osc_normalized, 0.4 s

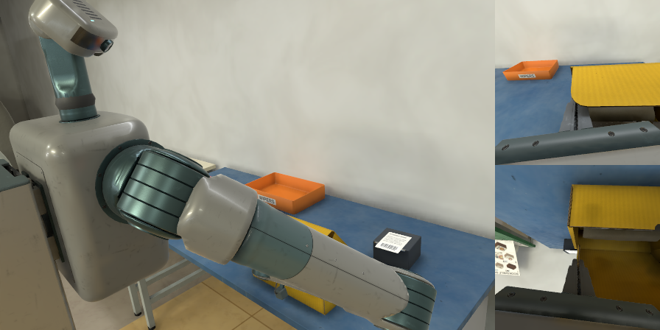R 602 -122 148, 92 -4 -38, 7 99 7, 3. L 597 138 148, 92 7 -38, 10 -99 7, 3. Base. Camera -156 -707 751, 61 73 -31, 74 -66 -11

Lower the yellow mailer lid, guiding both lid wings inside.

[-0.046, -0.002, -0.106, 0.003, -0.222, 0.001, 0.95, -0.038, -0.002, -0.103, -0.001, -0.210, -0.007, 0.94, 0.000, 0.000, 0.000]
